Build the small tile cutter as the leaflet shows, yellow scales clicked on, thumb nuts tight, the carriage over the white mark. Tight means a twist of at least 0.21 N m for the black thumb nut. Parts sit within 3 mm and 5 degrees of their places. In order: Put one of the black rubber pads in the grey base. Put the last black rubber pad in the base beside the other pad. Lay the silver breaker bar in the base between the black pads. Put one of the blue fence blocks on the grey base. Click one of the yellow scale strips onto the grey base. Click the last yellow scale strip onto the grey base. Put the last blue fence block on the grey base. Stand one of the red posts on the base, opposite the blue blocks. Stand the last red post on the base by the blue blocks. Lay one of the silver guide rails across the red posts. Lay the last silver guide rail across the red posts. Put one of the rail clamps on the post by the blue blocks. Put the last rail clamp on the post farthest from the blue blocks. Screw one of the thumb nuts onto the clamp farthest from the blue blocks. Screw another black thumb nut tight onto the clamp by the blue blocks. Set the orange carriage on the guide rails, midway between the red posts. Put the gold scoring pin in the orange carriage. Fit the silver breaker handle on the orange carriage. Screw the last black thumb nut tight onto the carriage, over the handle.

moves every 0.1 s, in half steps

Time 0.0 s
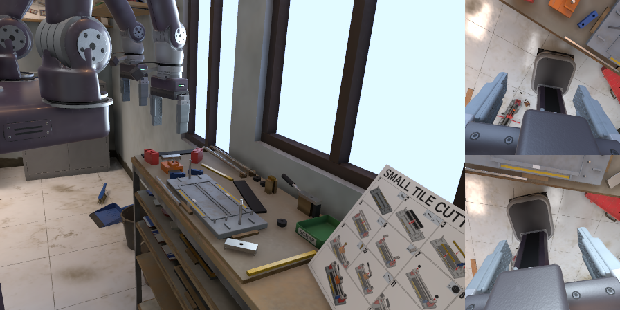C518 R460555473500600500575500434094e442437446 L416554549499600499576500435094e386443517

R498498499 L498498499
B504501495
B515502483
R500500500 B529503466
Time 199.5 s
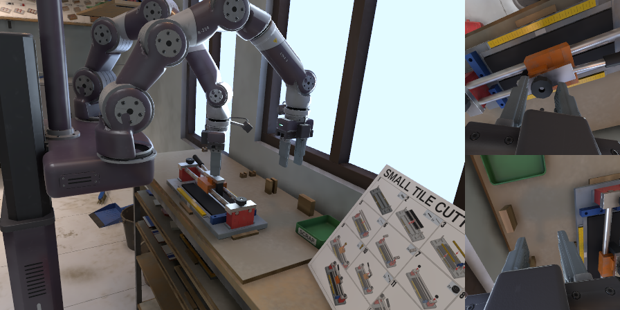C518 R545578483500600500413500451042e494482460 L491593495499600501502499600039e447483505

hold
L500498500500492500500
L500498500500454500500
L497498501500414500500
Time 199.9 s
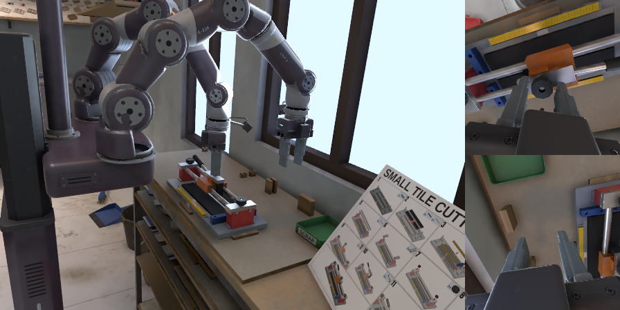C518 R545578483500600500413500451042e494482460 L491593495499600501489499599038e447483505

L497498501498392499500
L497498501499388497500
L497498501500390500500
L497498501500390500500
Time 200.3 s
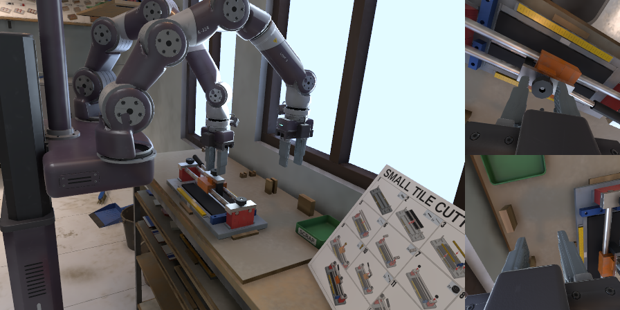C518 R545578483500600500413500451042e494482460 L491593495499600500422499562038e447483505

L497498501500388500500
L497498501500388500500
L497498501500390500500
L497500501500390500500
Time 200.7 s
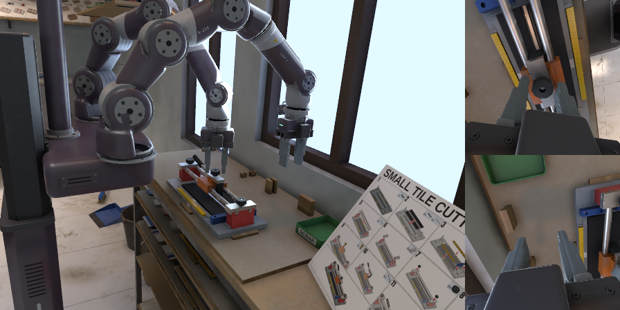C518 R545578483500600500413500451042e494482460 L491593495499600500401499486038e447483505

L497500501500390500500
L497498501500388500500
L497498501500388500500
L498498499500390500500
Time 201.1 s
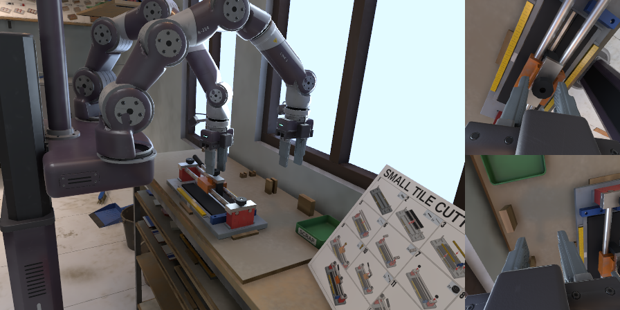C518 R545578483500600500413500451042e494482460 L491593495499600501442500419038e447483505

L498498499498390499500
L497498501498388499500
L497498501500388500500
L497498501500390500500
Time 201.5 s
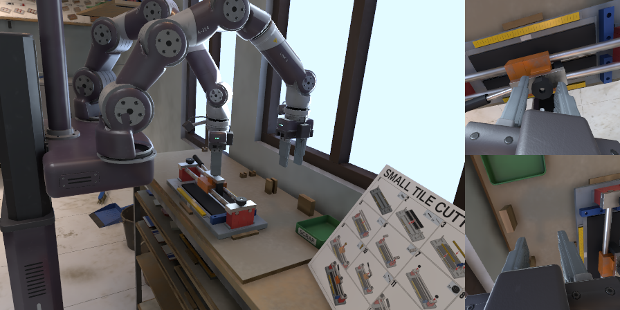C518 R545578483500600500413500451042e494482460 L491593495499600500519500402038e447483505

L497498501500390500500
L497498501500390500500
L497498501500388500500
L497500501499388497500
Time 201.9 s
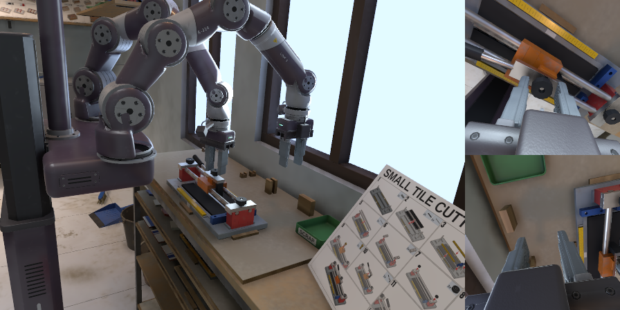C518 R545578483500600500413500451042e494482460 L491593495499600500584501445038e447483505

L497500501499390497500
L497498501500390500500
L497498501500390500500
L497498501500388500500
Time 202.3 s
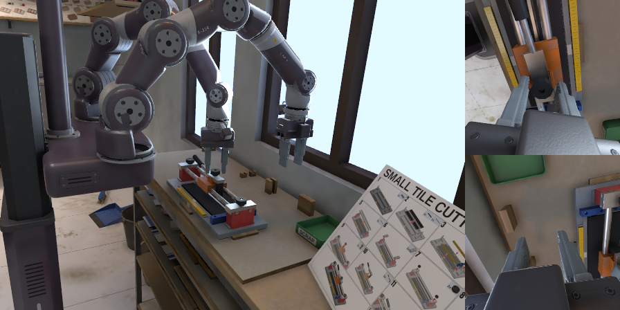C518 R545578483500600500413500451042e494482460 L491593495499600500597501523038e447483505

L498498499500390500500
L498498499500396500500
L497498501501434498500
hold
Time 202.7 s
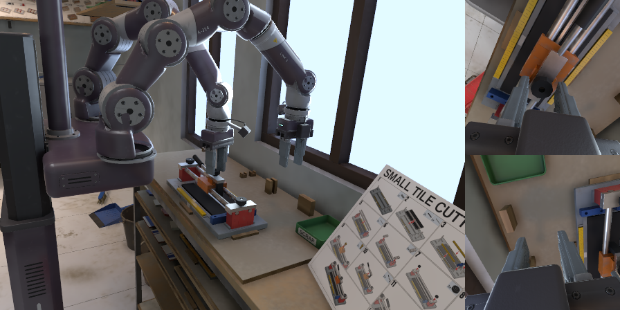C518 R545578483500600500413500451042e494482460 L491593495499600501561500579038e447483505

L497498501498496499500
hold
hold
L497498501500502500463
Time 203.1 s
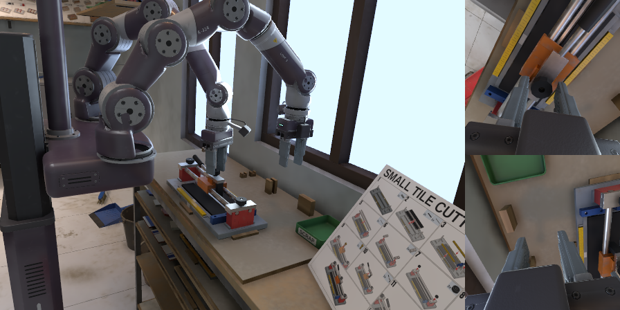C518 R545578483500600500413500451042e494482460 L491593495499600500559501580038e447483506

hold
hold
hold
L497498501500506500500
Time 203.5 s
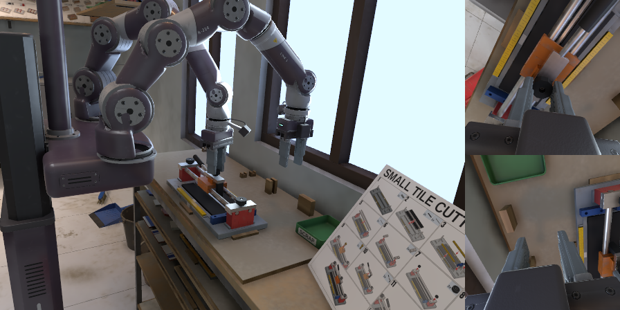C518 R545578483500600500413500451042e494482460 L491593495499600500560501580027e447483506

L497498501501544498500
L497500501501586498500
L497500501500606500500
L497500501500610500500
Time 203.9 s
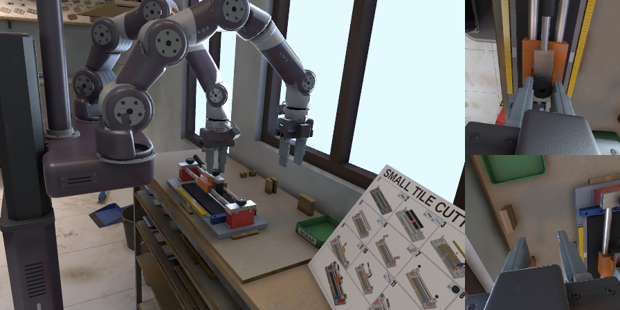C518 R545578483500600500413500451042e494482460 L491593495499600500595501532027e447483506

L497500501500612500500
L497498501501612498500
L497498501501610498500
L497500501500610500500
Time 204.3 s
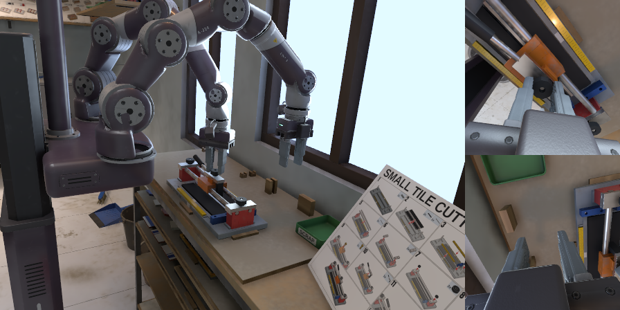C518 R545578483500600500413500451042e494482460 L491593495499600500588501453027e447483505

L497500501500612500500
L499498502500612500500
L499500502500610500500
L499500502500610500500
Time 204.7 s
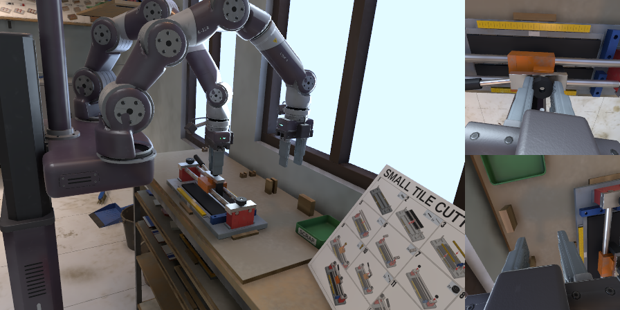C518 R545578483500600500413500451042e494482460 L491593495499600500527500404027e447483506

L497500501501610498500
L497500501501612498500
L498498499500612500500
L498498499502610501500
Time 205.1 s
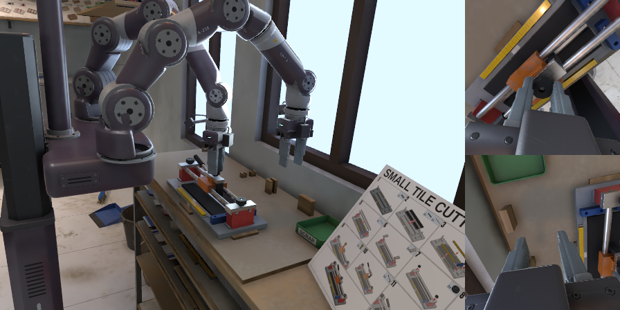C518 R545578483500600500413500451042e494482460 L491593495499600500449499414027e447483506

L497498501501610498500
L497498501500612500500
L497500501500612500500
L497498501501610498500
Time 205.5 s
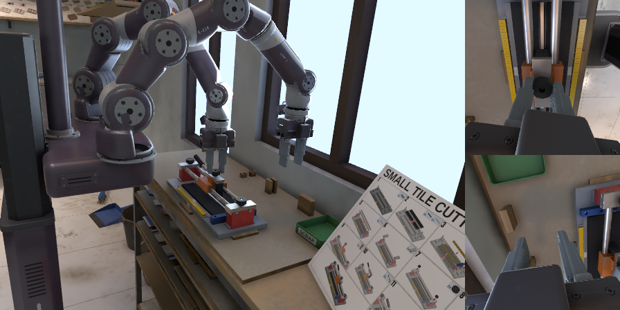C518 R545578483500600500413500451042e494482460 L491593495499600500403499477027e447483506

L497500501501610498500
L497500501500610500500
L497500501500610500500
L497500501500612500500
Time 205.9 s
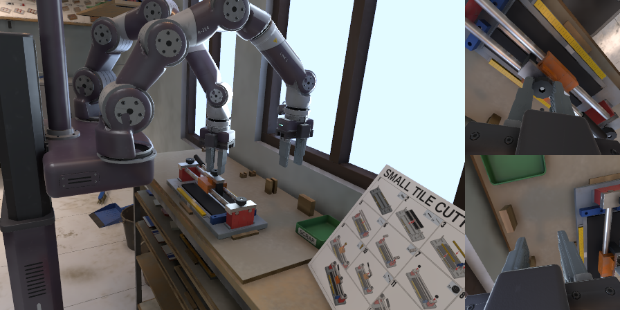C518 R545578483500600500413500451042e494482460 L491593495499600500416499554027e447483505

L497498501501612498500
L497498501501610498500
L497498501500610500500
L497500501500604500500
